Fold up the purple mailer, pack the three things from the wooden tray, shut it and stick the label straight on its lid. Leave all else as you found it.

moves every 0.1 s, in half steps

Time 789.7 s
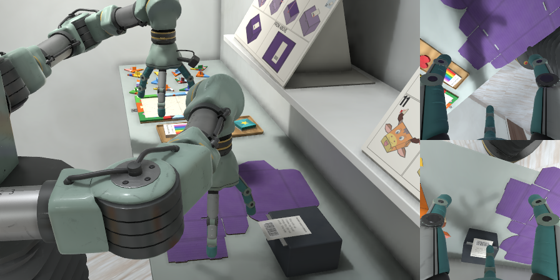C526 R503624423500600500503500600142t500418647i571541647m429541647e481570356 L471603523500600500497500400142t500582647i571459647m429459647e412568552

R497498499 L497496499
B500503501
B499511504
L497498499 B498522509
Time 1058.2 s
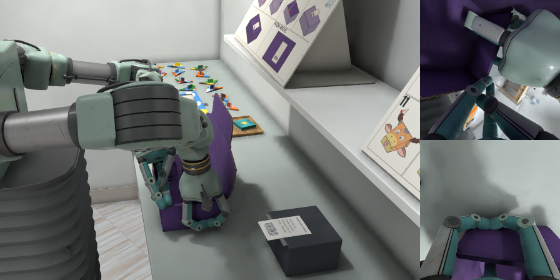C526 R499653457514599501406513533004t500493631i506502631m485509632e479560396 L478633456530571436583448480022t500466630i501495651m484492655e450602562

L496480493
L495476496i542463502
L494474501i541465500
L492478506i538470499
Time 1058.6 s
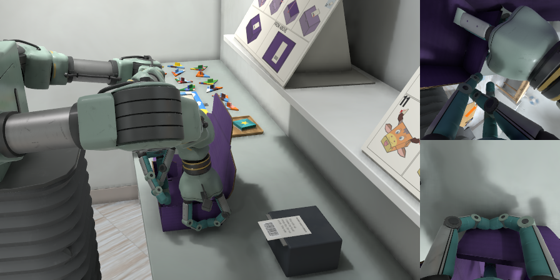C526 R499653457514599501406513533004t500493631i506502631m485509632e479560396 L478629455529572437584449480040t500466630i521475657m485492655e452599561

L492480511i519489500
R497500499 L496480509i485518502
Li475525502
Li480520500
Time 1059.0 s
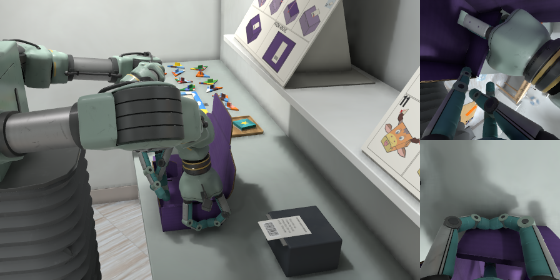C526 R499653457514599501406513533004t500493631i506502631m485509632e478560396 L478627457529573437584449480044t500466630i529474658m485492655e452597562

Li487512499
hold
hold
Rt500507495i490495492m510494494 L495488516
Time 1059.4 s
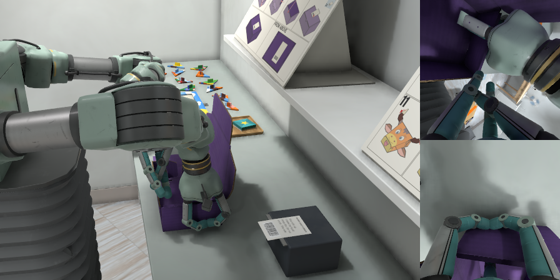C526 R499653457514599501406513533004t500493631i506502631m485509632e478560396 L478627457529573437584449480032t500466630i516486656m485492655e452596562

Rt500501500i499500500m501500500 L489480535
Rt500498500i501501500m499501500 L484468566500494504500e467472559
Rt500497500i502501500m498501500 L479462591500484513500
Rt500496499i503502500m497502500 L477468608498466528500
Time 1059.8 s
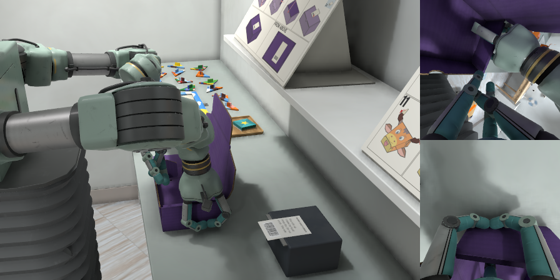C526 R499653457514599501406513533009t500490632i507503631m483510632e479560396 L476623467529573439586452483032t500466630i516486657m485492655e448593569

R497498499t500490500i509506500m493504500 L474478616499448541500
R495494498t500482502i516510501m484509505 L474492616496432554500
R490492498t500479504i522513507m483509513 L476500616496422563500
R486488498501498502500t500480511i523513515m479512513 L478508615496414567500
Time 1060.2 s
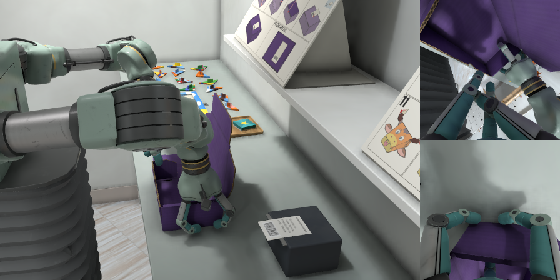C526 R499652457514599501406513533045t500470635i525514636m471517639e478560396 L472621485528580447596478517032t500466630i516486657m485492655e439591580

R482486500502498504500t500476513i525515513m475514510 L479510614495412570500
R479490499t500474509i525514507m463522504 L481510613496408567500
R478492500499498507500t500478504i524514503m463523499 L483510612497406564500
R479492499497498508500i522514501m471518495 L485508611500404558500
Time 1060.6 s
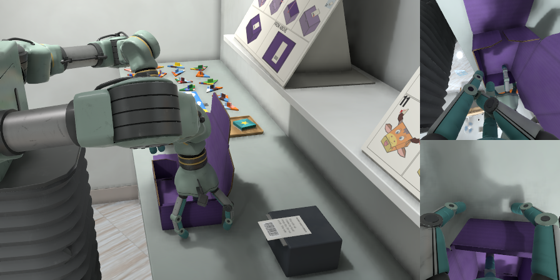C526 R496649457511599501406510532112t500441647i548527647m433539645e478558395 L469624503521588457579511561032t500466630i516486657m485492655e429590589

R479490499497498508500i519513499m497502499 L486506608503400555500e448482540
R481488498496500506500t500497500i513509498m512493502 L488506605506398551500e455480534
R482484500496500506500i500500499m516490503 L490504604507398548500
R484484499495500507500i494496501m512493502 L491506601506400546500
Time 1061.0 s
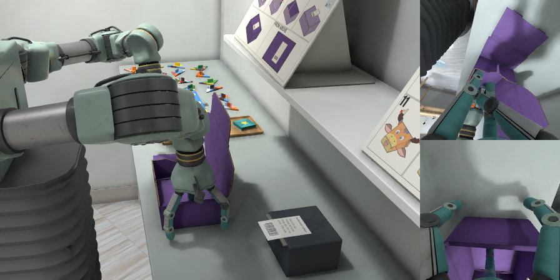C526 R493648457507600499405507531119t500437647i561536646m440534646e478557395 L468625520516594469531525592032t500466630i516486657m485492655e421587595

R485482501495500507500i492495501 L491504597506406542500
R485482501495500507500 L493504578505422536500
R485484501495500507500m502499500 L494502559505442527500
R487486500495500507500 L495500534502464517500
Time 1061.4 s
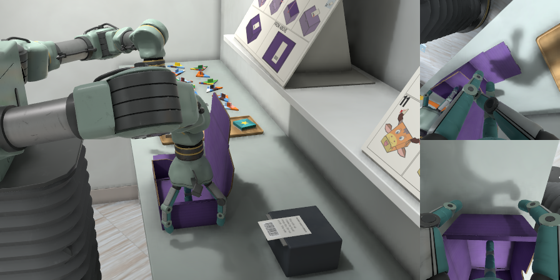C526 R491646457504600496405504531111t500437647i555532646m445532647e477555397 L466626533509597476487525596032t500466630i516486657m485492655e416586598

R488490499
R492492497497500504500
hold
hold
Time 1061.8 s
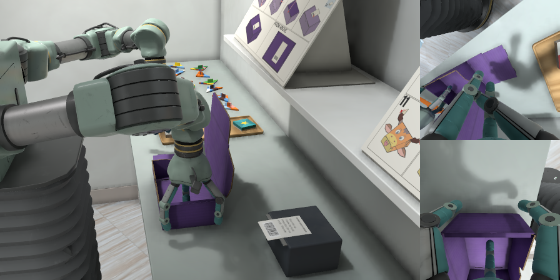C526 R490645457501600495405503531110t500437647i555532646m445532647e477555398 L466626534508597476481525595032t500466630i516486657m485492655e415586598

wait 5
L498496496
hold
hold
Lt500505504i503499500m497498501
Lt500530519i517492501m483490502
L499498498t500561526i531485499m463478499
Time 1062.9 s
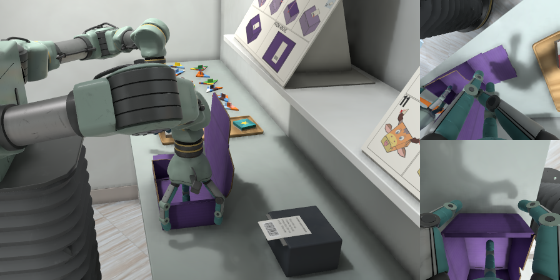C526 R490645457501600495405503531110t500437647i555532646m445532647e477555398 L466626534508597476481525595031t500475637i517486657m480489656e415586598

Lt500587517i548476493m458475494
Lt500585499i545477489m463478491
Li532484489m474484490
Lt500528491m485491494
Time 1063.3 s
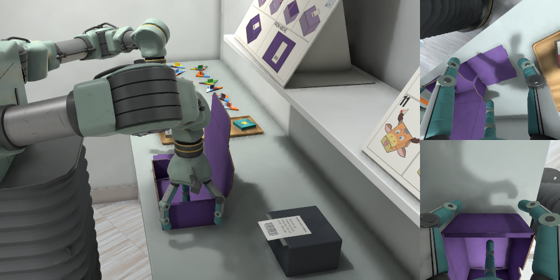C526 R490645457501600495405503531110t500437647i555532646m445532647e477555398 L466626534508597476481525595130t500573651i563463651m436463650e415586598

hold
Li504498498
R496500505 L499498498t500492499i495503499m506504499
R491506513501502502500 L502502499503500501500t500485500i490506500m510506500
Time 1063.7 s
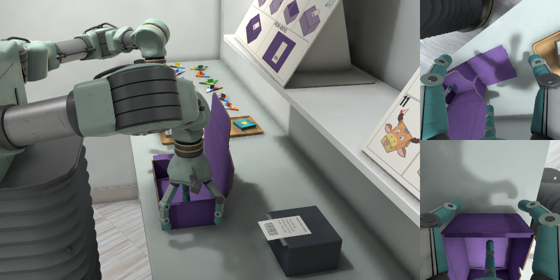C526 R490645457501600495405503531110t500437647i555532646m445532647e477555398 L466626534508597476481525595142t500580647i569460647m431460647e415586598

R489510522 L504508500i490506500
R490514521 L505514502505500502500t500491500i491505500m509505500
R493514517 L509520504506500504500t500495500i491505500m509505500
R494514514 L511522503508500503500t500496500i491505500m509505500
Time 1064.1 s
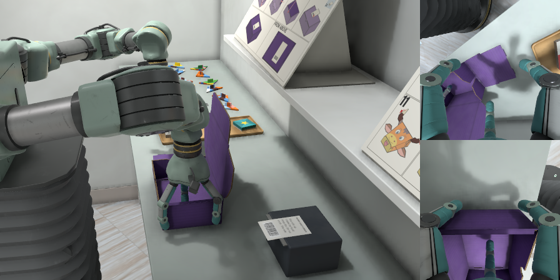C526 R489647461500600495405502532110t500437647i555532646m445532647e478557401 L467628535507597478481523596114t500565647i556468647m444468647e417586597

R495512512 L512524505508500503500t500495500i491505500m509505500
R496512506 L512526505508500503500t500494500i491505500m509505500
R497510504 L513526507508500503500t500493500i490505500m509505500
R498510501 L512526505508500503500t500492500i490506500m509505500
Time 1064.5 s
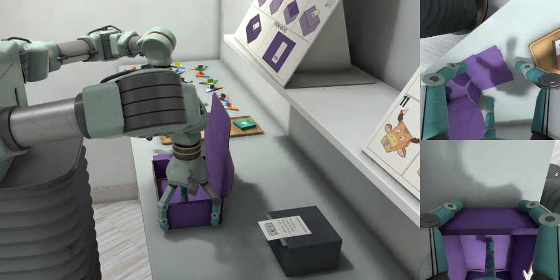C526 R488649462500600495405502532110t500437647i555532646m445532647e479558403 L469633536505598482481518596093t500558647i545474647m454474647e419587596

R498508501 L513526504508500503500t500492500i490506496m510506497
R497510499 L513526504508500503500t500492500i490506491m510506493
R499512498 L514526506506500504500t500492500i489506487m510506489
L513528507506500504500t500489494i491505489m510506488
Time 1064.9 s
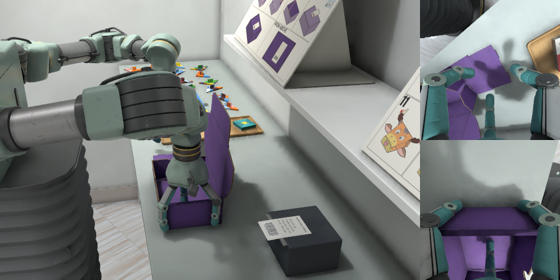C526 R488650463501600497405502532109t500437647i555532646m447531646e479559403 L472637537504599486481514597065t500548647i531482639m467481640e421588595

Rm498501500 L509528504506500504500t500488491i497502494m504502494
L506530504t500489488i498501498m503502496
Rm497501501 L504530500t500489493i498501499m502501498
L503530501t500491499i490506495m510505494
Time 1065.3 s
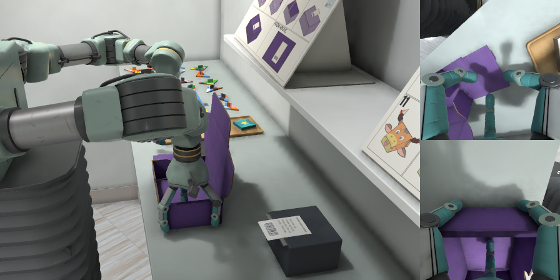C526 R489650463500600497405501532109t500437647i555532646m447532646e479559402 L473642538502599489480511597047t500533635i527484633m473485633e422590594

Rm496500501 L500530500t500502501i499501500m501500500
R496508497 L500530500t500502497i502499501
L499530498t500501496m496498502
Rm495500501 L499528498t500497499i496502498m504503498
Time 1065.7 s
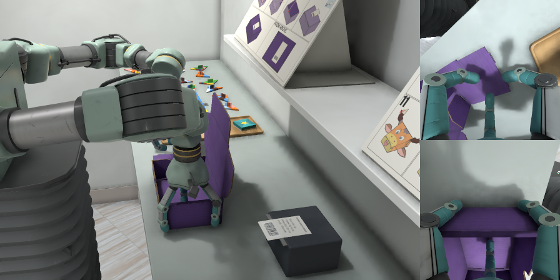C526 R488650463500600498405501532109t500437647i555532646m447531646e479559402 L473647538502599489480511597044t500532633i525486632m475485632e422593594

L499526498t500500501i501499500m499500500
L497520499t500499499i498501499m502501499
Rm495501501 L499512498i503498501m497498501
Rm494501501 Lt500499499i502499501
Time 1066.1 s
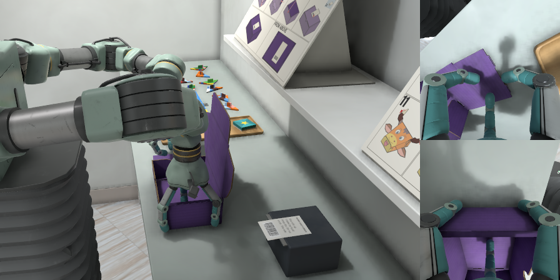C526 R488650463500600498405501532109t500437647i555532646m447531647e479559402 L473651538502599489480511597041t500530633i524486631m476486632e422595593

Lm498499501
hold
hold
Rm494501500 L500506500
Rm493501500 L500514500
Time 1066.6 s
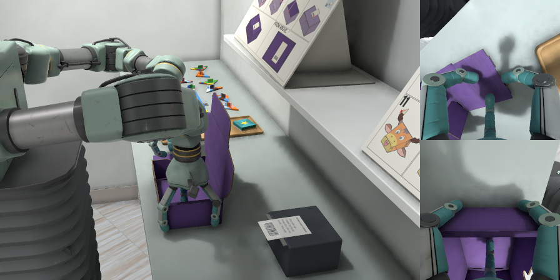C526 R488650463500600498405501532110t500437647i555532646m447531647e479559402 L473651538502599489480511597044t500530633i526485632m474485632e422595593

L499518498
L500516496
L503510487
Rm493502499 L503504480
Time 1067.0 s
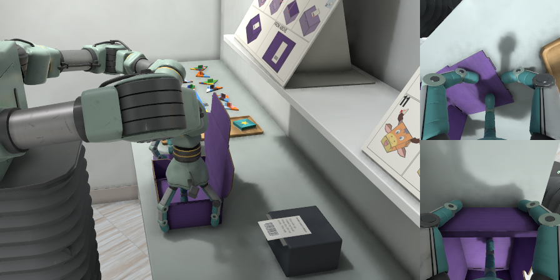C526 R488650463500600498405501532110t500437647i555532646m446531647e479559402 L473654537502599489480511597044t500530632i526485632m474485632e422596593

L502494481495500498500
Rm492502499 L500488487487500497500
L501482493477500494500t500499500
L500476496470500493500
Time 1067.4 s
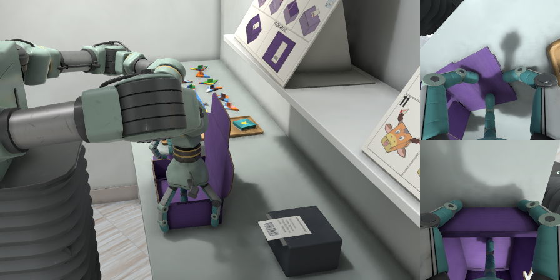C526 R488650463500600498405501532110t500437647i555532646m446531646e479559402 L474653535504598483480518596046t500533634i526485632m474485632e421597593

L499470494466500490500t500496498
L499466494466500490500t500495498
Rm491502500 L501464488468500490500t500494497
L501464484470502490500t500492497
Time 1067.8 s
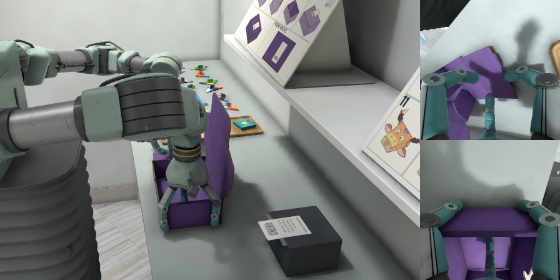C526 R488650463500600497405501532109t500437647i555532646m447531646e479559402 L474648535509594466481535592047t500535634i526485632m474485632e414599597

L503464479474502489500t500491497
Rm490503500 L502466474477502489500t500489497
L502474477
Rt500501500 Lt500490497
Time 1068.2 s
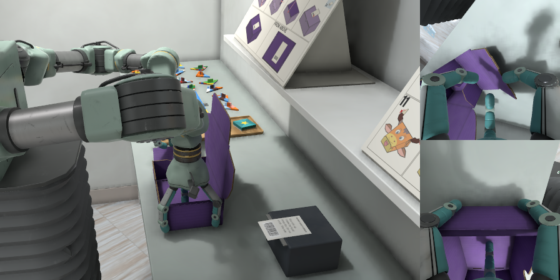C526 R489650462500600498405501532114t500436647i556531646m441532646e479559401 L474643533513589457484545588044t500530631i526485632m474485632e410599598

Ri498501500m496502500
Rt500502500i497500500m498502500 L501500488t500494500
Rt500506500i492497501m506498501 Lt500497502
Rt500509501i488495501m512495502 Lt500499503
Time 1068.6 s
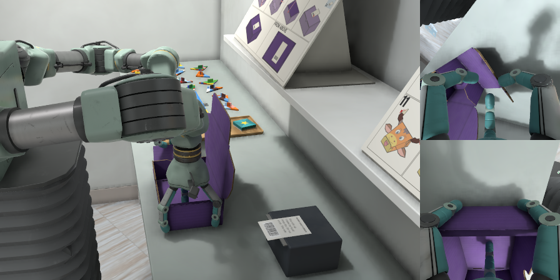C526 R489650462500600498405501532112t500437646i555530646m441532646e479559401 L475642532513589456484546588040t500524628i526485632m474485632e410599598

Rt500510501i487494501m514494502 Lt500501504
Rm513494502 Lt500503505
Rt500508500i490497500m512495501 Lt500504506
Rt500506500i493499500m509495501 Lt500504506
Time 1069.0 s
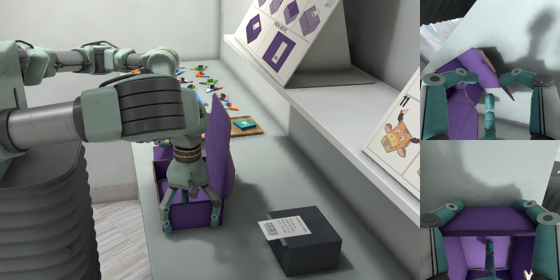C526 R489650462500600498406501533107t500439647i552526647m443532646e479559401 L474642533513589456484546588042t500527631i526485632m474485632e410599598

Rt500504500i495501500m506497501 Lt500503505
Rt500503500i497502500m504498501 Lt500502504
Rt500502500i498503500m502499501
Rt500502500m502500501
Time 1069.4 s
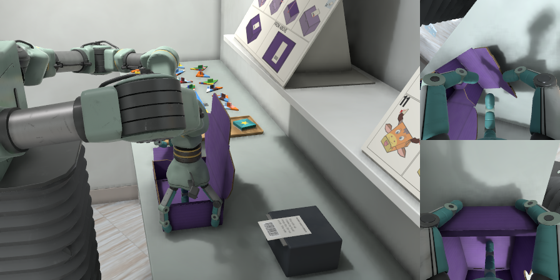C526 R489650462500600498406501533109t500438646i553527646m444532646e479559401 L474642533513589456484545588046t500533634i526485632m474485632e410599599

Rt500501500i499503500m501500501 Lt500497502
Lt500496501
Ri499504501m500501501 Lt500494500
hold
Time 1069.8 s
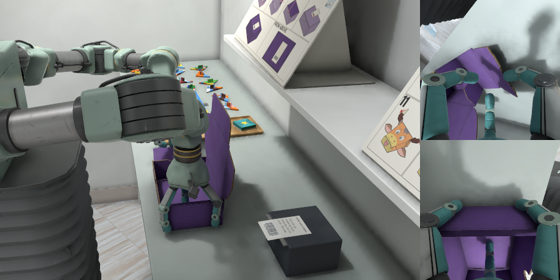C526 R489650462500600498406501533110t500437646i554528647m444532646e479560401 L474642533513589457483545588046t500534635i526485632m474485632e410599598

L500500487496502497500t500493499
Rt500501500i499503500 L503492479491502496500t500493499
Rm499501501 L504482469487502491500t500492499
L506476459479502490500t500493499
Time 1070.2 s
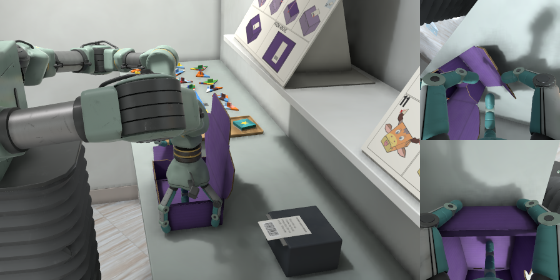C526 R489650462500600498406501533110t500437646i555529647m444532646e479560401 L475640531515587454485548586043t500528632i526485632m474485632e410599599

L508476453476502488500
L509480451474504489500e496518497
L509484451476502488500t500502503
L508496449487502491500t500505504
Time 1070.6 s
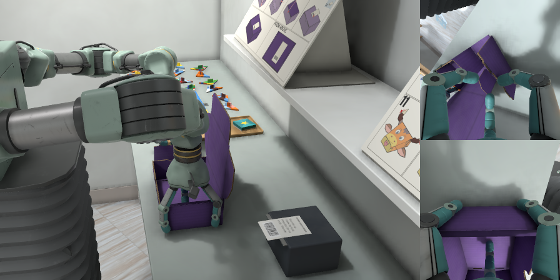C526 R489650462500600498405501533111t500437646i555529647m443532646e479560401 L476637524519580444489559580039t500523630i526485632m474485632e409601598

L509510451500500496500t500506504
L504530469512500501500t500508505
Rm500501501 L502544490520498503500t500506503
Ri498501500 L496550506525498505500t500504502
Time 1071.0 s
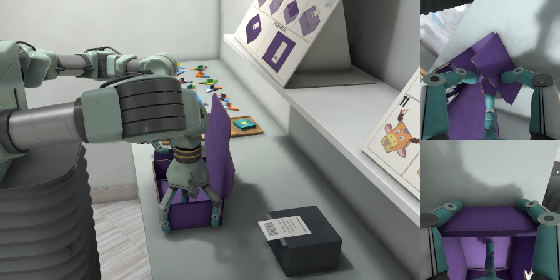C526 R489650462500600498405501533111t500437646i555530647m443532646e479559401 L477641520519583448489554583044t500531634i526485632m474485632e413603596

L496552513527496504500
L496548509530496505500t500501500
L497540504527498504500t500500499
L498518496520498503500t500499498
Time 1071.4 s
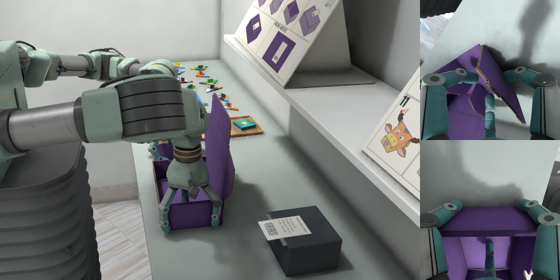C526 R489650462500600498405501533110t500437646i555529647m443532646e479559401 L477649522518590461486541590046t500533634i526485632m474485632e416603594

L501496493513498503500t500498498
L501478488507498501500
L503466483504500500500t500497499
L503460479505500502500t500497499
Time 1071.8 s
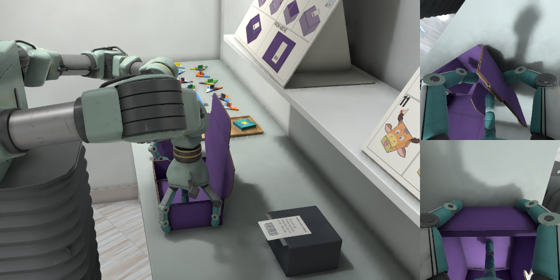C526 R489650462500600498405501533110t500437646i555529647m443532646e479559401 L477647521517592465485537592046t500533633i526485632m474485632e420602593

L505454470507500501500t500496499
L506454463510500502500
L507454456510500502500t500495499
L509460446510500502500
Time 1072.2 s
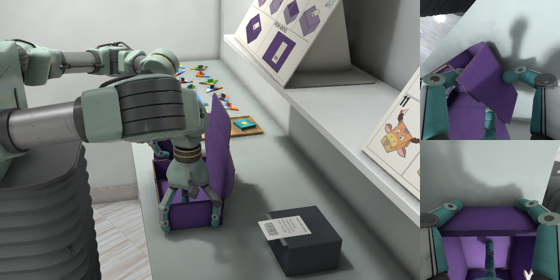C526 R489650462500600498405501533110t500437646i555529647m444532646e479559401 L478640516516594470484532593045t500532633i526485632m474485632e426598590

L509466439510500502500t500494499
L509476435510498502500
L510484436510500502500t500499501i499500500m501501500
L507494452t500499501i496502498m504503498
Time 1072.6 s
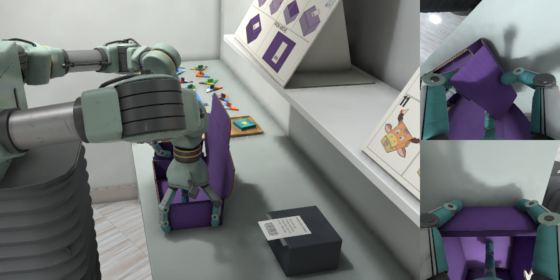C526 R489650462500600498405501533110t500437646i555529647m443532646e479559401 L480635508516596476484526595043t500529630i525485632m474484633e436593583

Lt500500502
L497512499498500501500t500501502i498502499m502502499
L493518522493500499500t500502502i501500500
L488524551487500497500i502500501m499500501
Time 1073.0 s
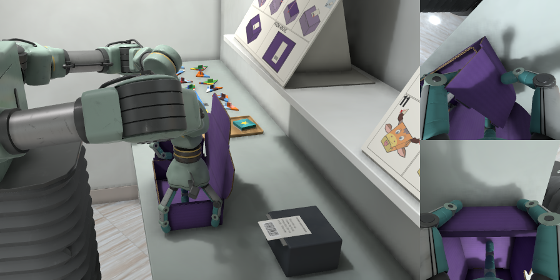C526 R489650462500600498405501533110t500437646i555529647m443532646e479559401 L480636507516596476484527595039t500529630i523486631m477487631e438593581

L484524573483502497500t500500501i500500501m500500501
Ri498501500m501501500 L481512586478506496500t500502502i503499501m497499501
L481490590477510494500t500502503i502499501
L483454585476520488500
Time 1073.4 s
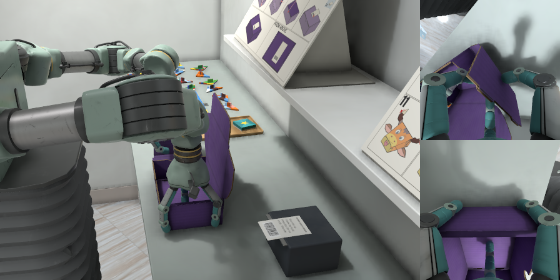C526 R489650462500600498405501532111t500438646i554530647m443532646e479559401 L477638520517592465488537592043t500530633i525486632m475486632e424597591

L485430575478528484500
Ri499501500m500501501 L485426568481540476500
L487436567483550471500
L485464573485558463500
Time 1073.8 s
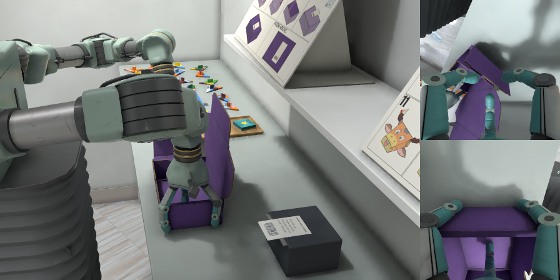C526 R489650462500600497405501532111t500438646i554530647m443532646e479559402 L475627530519586452512546588044t500531633i526486632m474486632e411594599

L484490578484564456500
L485518573486566451500
L487540563489566447500
L492560542492564446500
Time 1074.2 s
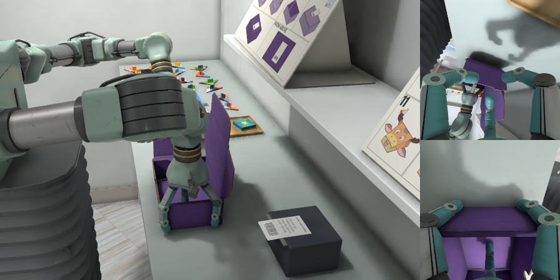C526 R489650463500600497405501532111t500438646i554530647m443532646e479559402 L473630541520577439552544573044t500531633i526486632m474486632e398594604

L497574524496560448500
L500570509498550456500
L501560502501538466500
L501538497500524478500
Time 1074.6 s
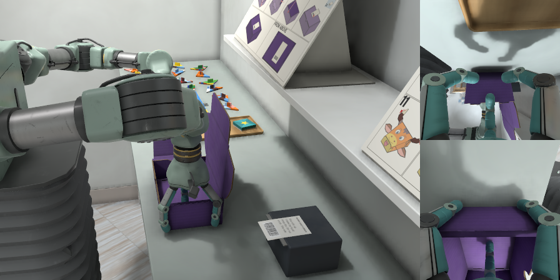C526 R489650463500600498405501532111t500438646i555530647m443532646e479559402 L473640543520571433578530555044t500531633i526486632m474486632e394598604

hold
hold
hold
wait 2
L507502492503500496500t500497499i497501500m503501500
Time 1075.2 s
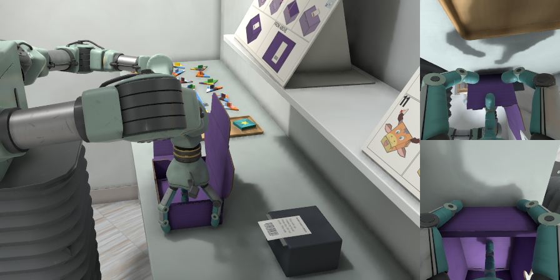C526 R489650463500600498405501532111t500438646i554530647m443532646e479559402 L473642543520570432581528552044t500531633i526486632m474486632e394600604

L517506485504500494500
L528510477504500491500t500496499
L535512471505500488500t500497499i498501499m502501499e532512488
L540514468504498487500t500498500i499501500m501501500
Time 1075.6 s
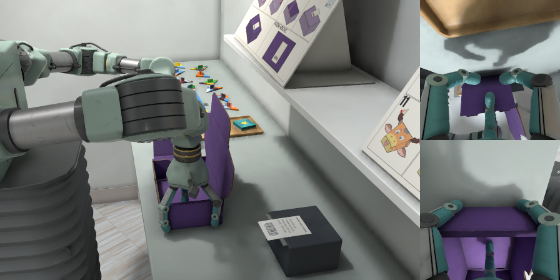C526 R489650463500600498405501532111t500438646i554530647m443532646e479559402 L478644540524571433582523553037t500526632i523487632m477487632e397601603

L539514467504498487500t500499500i497502499m503502499
L536508461501500484500t500501501i500500501m499500501
L532500457495502482500t500500501m500500501
L526490449487504480500
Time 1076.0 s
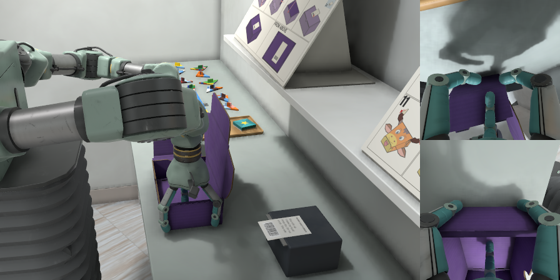C526 R489650463500600498405501532111t500438646i554530647m443532646e479559402 L483645534529568433583516553036t500526633i522487633m478487632e401604601

L520482443480506479500
L516476438475506481500
L515474436474508484500
L514474435477506489500
